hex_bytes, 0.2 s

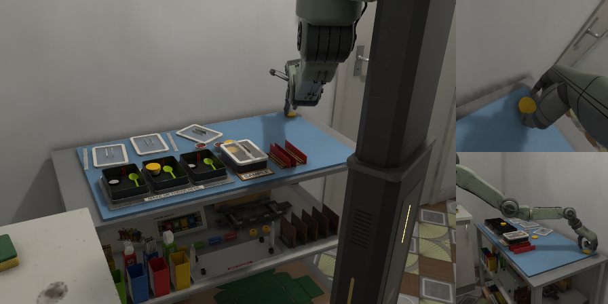R 280 734 1886, -17 98 12, 57 0 82, 36, tips 20 18 148, 20 94 150, 8 52 90, -13 48 80. Base. Camera 1599, 0 45 89, 100 -1 0

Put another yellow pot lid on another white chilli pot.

7DF80389C800800800B06800800800800800800800800800800800800800800800
